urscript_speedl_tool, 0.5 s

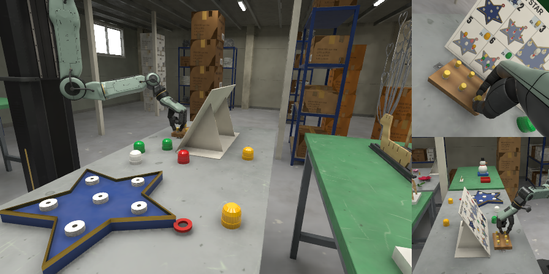R -138 286 1127, 0 100 0, 97 0 -24, 4, tips 19 39 148, 21 72 150, 8 52 89, -14 48 80. Base. Camera 330, 1 28 96, 100 -3 0

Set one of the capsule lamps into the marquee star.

speedl(in_tool([-0.001, -0.001, -0.020, 0.00, 0.00, 0.00]), a=5)
rq_move(254)
set_thumb([0.002, 0.015, -0.005])
set_index([0.003, -0.017, -0.005])
set_middle([0.000, 0.000, -0.008])
set_ring([0.000, 0.000, -0.008])
set_base([0.000, 0.000, 0.000])
